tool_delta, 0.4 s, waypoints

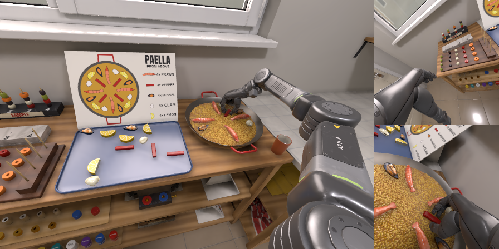R 245 443 646, 0 100 0, -86 0 51, 19, tips 14 28 124, 24 62 125, 6 62 125, -10 43 56, -22 41 51. L -546 242 -44, 0 100 0, 62 0 -78, 96, tips 15 12 123, 21 -106 124, 4 -106 125, -13 -107 122, -28 -104 102. Base. Head -39 34. Camera 483, 6 65 76, 100 -9 0

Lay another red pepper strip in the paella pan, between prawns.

R500500495500500500505t500499500i500503500m500504500r500496507l501498505 L500500500 B500500500 E501500
